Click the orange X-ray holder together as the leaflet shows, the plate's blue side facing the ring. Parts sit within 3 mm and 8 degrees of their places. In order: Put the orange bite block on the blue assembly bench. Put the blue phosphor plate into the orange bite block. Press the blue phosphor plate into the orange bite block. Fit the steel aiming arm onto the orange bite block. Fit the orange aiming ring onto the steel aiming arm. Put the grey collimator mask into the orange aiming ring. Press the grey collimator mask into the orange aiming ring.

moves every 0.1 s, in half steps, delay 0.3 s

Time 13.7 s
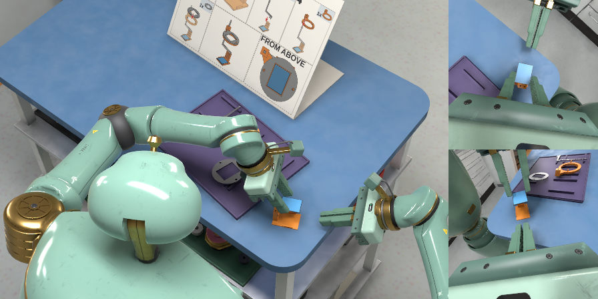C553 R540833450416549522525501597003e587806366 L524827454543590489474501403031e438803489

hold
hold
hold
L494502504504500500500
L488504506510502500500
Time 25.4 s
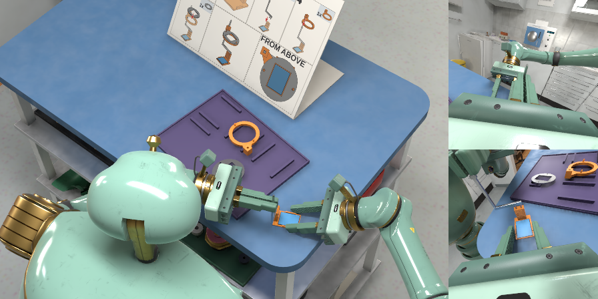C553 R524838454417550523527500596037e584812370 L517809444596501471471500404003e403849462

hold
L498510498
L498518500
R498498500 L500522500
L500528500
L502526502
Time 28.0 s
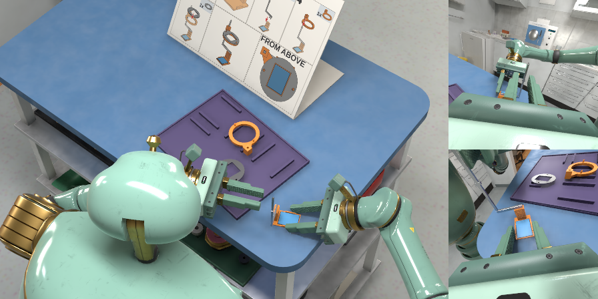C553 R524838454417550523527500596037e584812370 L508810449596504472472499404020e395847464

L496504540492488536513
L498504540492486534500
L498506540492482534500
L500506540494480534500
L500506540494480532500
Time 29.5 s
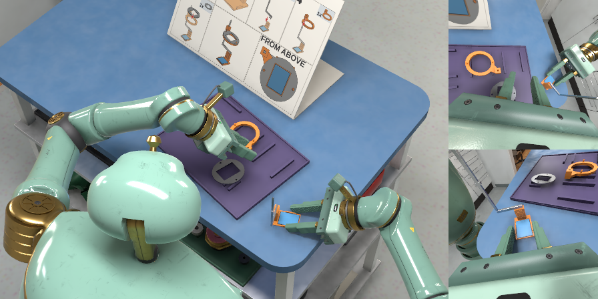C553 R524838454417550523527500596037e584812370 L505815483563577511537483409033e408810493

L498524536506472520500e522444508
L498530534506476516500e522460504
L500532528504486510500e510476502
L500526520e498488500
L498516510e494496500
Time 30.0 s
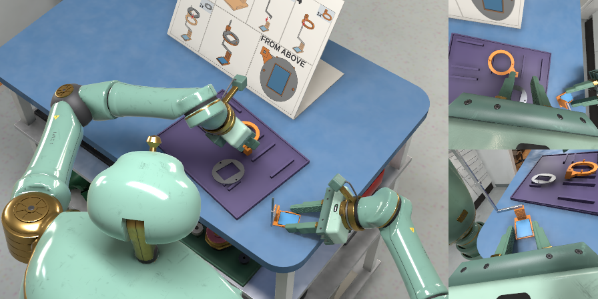C553 R524838454417550523527500596037e584812370 L505821493540587529562497422033e414793497

hold
hold
hold
L498510496500498500492
L498524496
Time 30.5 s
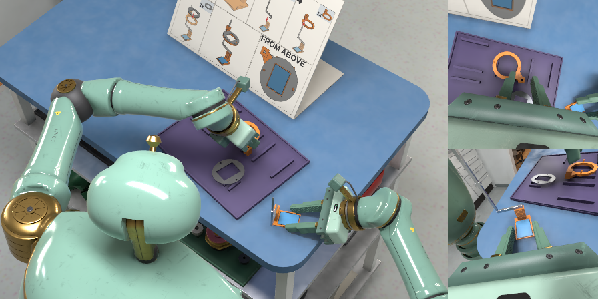C553 R524838454417550523527500596037e584812370 L505825497537587532565500424033e415789497

L500530498
L498528498
L498520498
L498512498
L500506500
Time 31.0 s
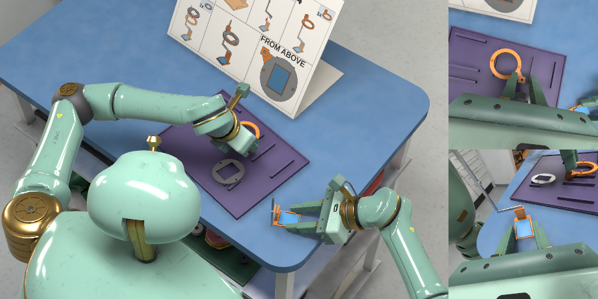C553 R524838454417550523527500596037e584812370 L505830497536587532566500425025e415792497

hold
hold
L500498498500500500475
hold
hold
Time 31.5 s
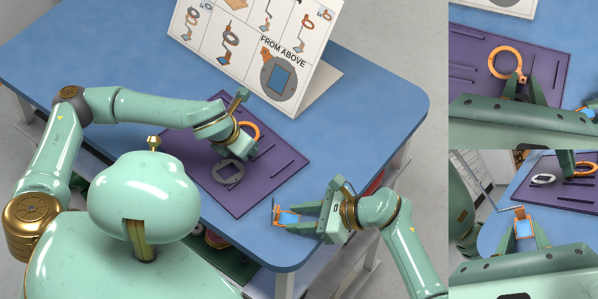C553 R524838454417550523527500596037e584812370 L505833497536587532566500425025e414794497

hold
L498494500
L498476500
L500456496500502500500
L504440484498512502500
L506432472498522504500
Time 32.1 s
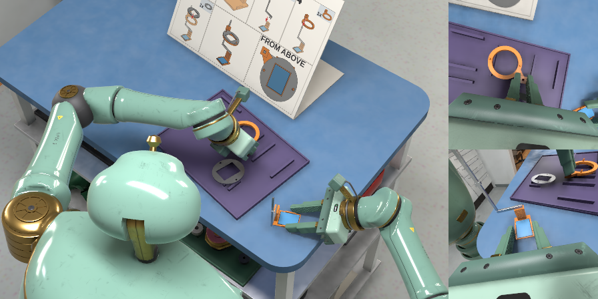C553 R524838454417550523527500596037e584812370 L505832497536587532566500425013e415794497

L508438462498530504500
L510448454496536504500
L512456450496538504500
L514460446498538504500
L514460444498536502500
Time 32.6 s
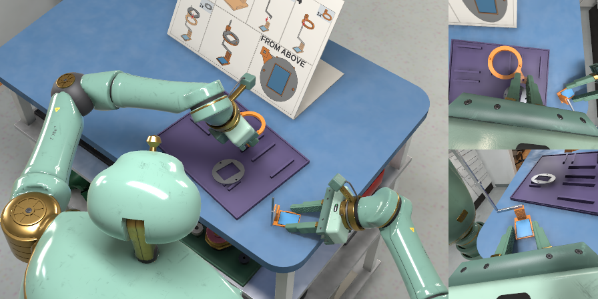C553 R524838454417550523527500596037e584812370 L506817490539589524552501414013e416785497

L512460444498536500500
L512460444498538498500
L512460444498538498500
L512462444498536496500
L512464444500536496500
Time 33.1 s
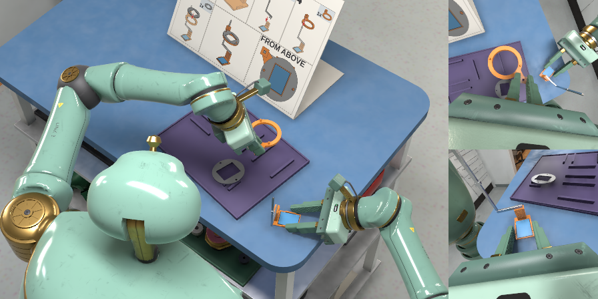C553 R524838454417550523527500596037e584812370 L510806476542590509519500402013e421778497

L512468440500536494500
L512472438500536494500
L508484434500530494500
L504498436498520496500
L502506448498510498500
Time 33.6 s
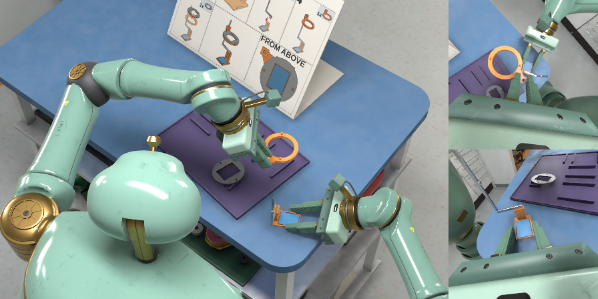C553 R524838454417550523527500596037e584812370 L513797460546589493485500401013e426775495

L500510464
L498508480
hold
hold
hold
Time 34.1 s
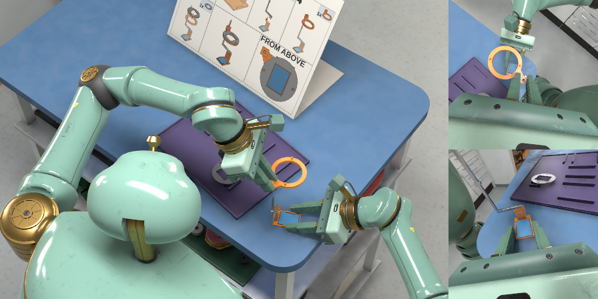C553 R524838454417550523527500596037e584812370 L514798447546588487473500404013e432775494

L502500498
L504502496
L504506494502502500500
L504506492
L504506492e510510498
L504506494500502500500
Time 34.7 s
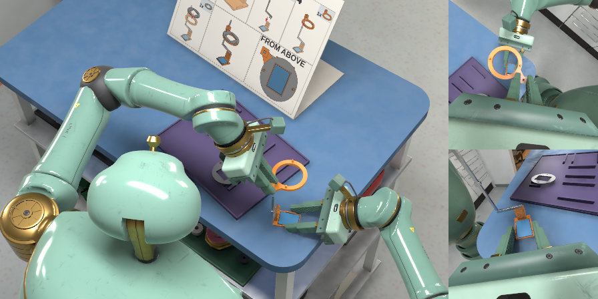C553 R524838454417550523527500596037e584812370 L514798447546588487473500404013e433776494

L504508496
L502508498500502502500
L500510498
L498510498
L498510500
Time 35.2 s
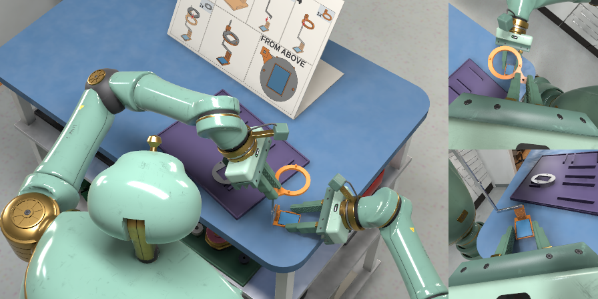C553 R524838454417550523527500596037e584812370 L516800445546588486471500404013e435777493

L498510500
hold
L500502500
hold
hold
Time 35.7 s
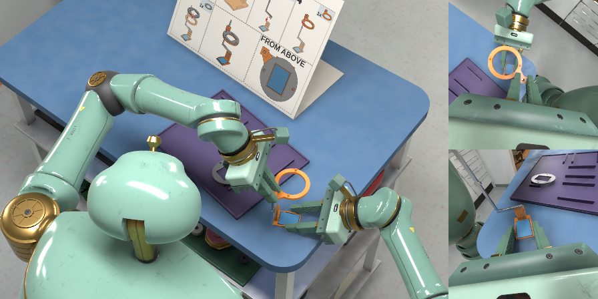C553 R524838454417550523527500596037e584812370 L515803445545588486470500405013e435779493

hold
L498508498
L498518498
L498526500
L500530500
L500528500
L498522500502498500500
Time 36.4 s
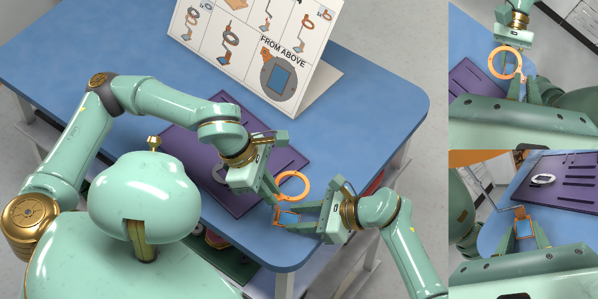C553 R524838454417550523527500596037e584812370 L515805445545588486470500405013e434781493

L498518500
L500516500
L500516500
L500522500
L500522502
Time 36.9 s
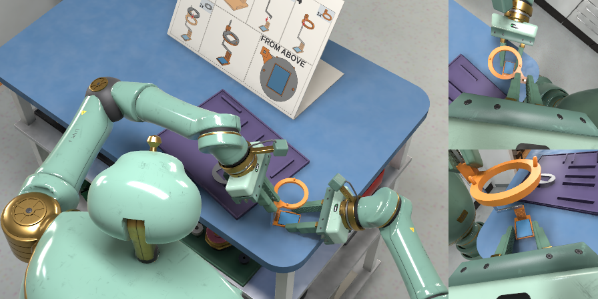C553 R524838454417550523527500596037e584812370 L515812445545588487471501404013e434785494

hold
L502514502500500504500
L502506502
L502500502
L500494500
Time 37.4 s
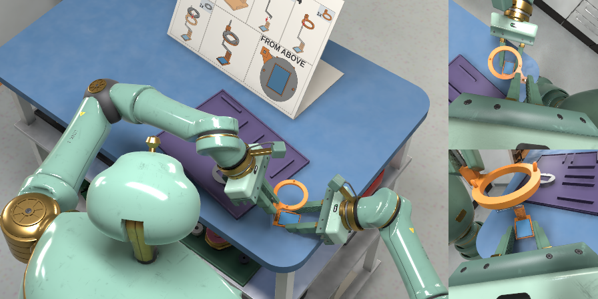C553 R524838454417551524527499596037e584812370 L515813445547587487471501404013e433786494

hold
R500500498500500500500
hold
hold
L498496500502500500511
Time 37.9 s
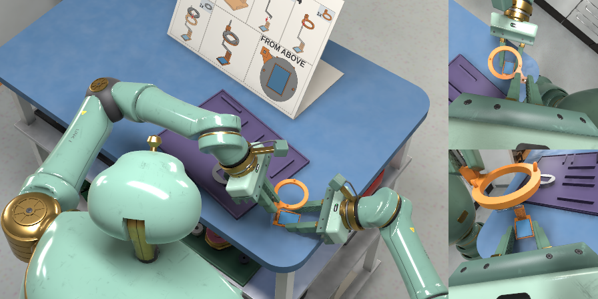C553 R524838454416550523527500596037e584812370 L515812445545588486471500404013e434785494

hold
hold
L500500500500500500500
L500496500
L500478498
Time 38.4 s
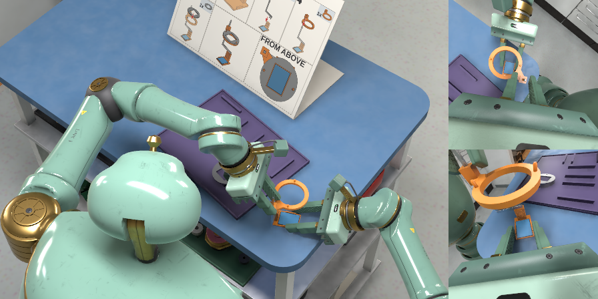C553 R524838454416550523527500596037e584812370 L515812445545588487471501404024e434784494

L498456500
L492442510498492502500
L486438522498484504500
L482460530496476506500
L480492534496468508500
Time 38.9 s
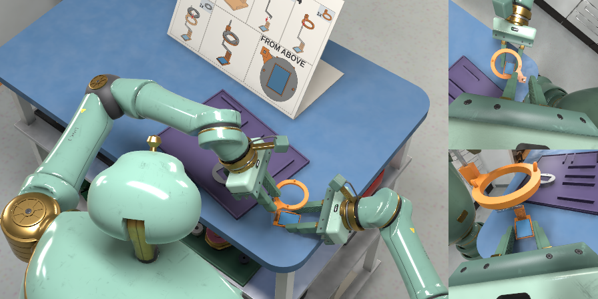C553 R524838454416550523527500596037e584812370 L515807445545588487471501404024e434781494

L480512536496464508500
L480520534496464508540
L482522532496464508540
L482522532496464506540
L482524532498464506532e488514504
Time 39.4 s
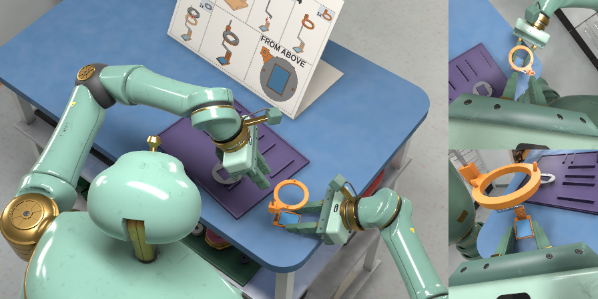C553 R524838454416550523527500596037e584812370 L511800454542590495495496400024e430775494

L480524532498462506500
L482522532498464504500
L482522532498464502500
L480524532498462502500
L480524532500462502500
